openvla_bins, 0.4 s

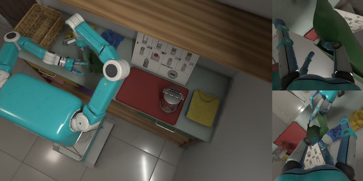R -273 -234 1127, 1 34 94, 33 -89 32, 0, tips 0 -3 123, 75 0 122, 0 10 122, -76 0 122. L -327 -136 1298, 87 29 39, 15 -93 34, 31, tips 0 22 123, 92 0 112, 0 -22 123, -92 0 112. Base. Camera 1330, 0 -34 -94

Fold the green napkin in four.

128 128 128 128 128 128 0 128 128 128 128 128 128 128 128 128 128 128 128 135 131 130 128 128 128 64 128 128 128 128 128 128 128 128 128 128 128 128 128 128 128
